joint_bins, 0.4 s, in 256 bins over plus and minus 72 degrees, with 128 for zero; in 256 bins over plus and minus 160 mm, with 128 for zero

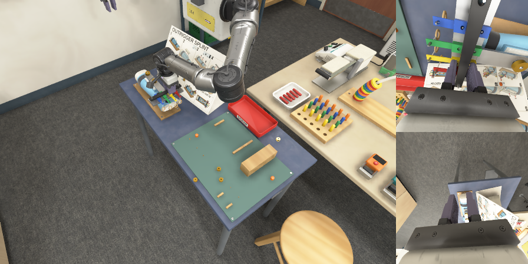R joints 134 74 -124 127 -76 90 -41, 380 -360 341, 0 0 -100, -100 -1 0, 20. L joints 78 41 -96 124 77 -84 81, 391 138 147, -4 0 -100, -7 -100 0, 24. Torso joints 358. Base. Camera 817 871 927, -38 -46 -80, -77 64 -1

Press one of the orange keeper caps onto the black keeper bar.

128 128 128 128 128 128 128 55 131 130 130 130 131 126 128 73 128 128 128 128
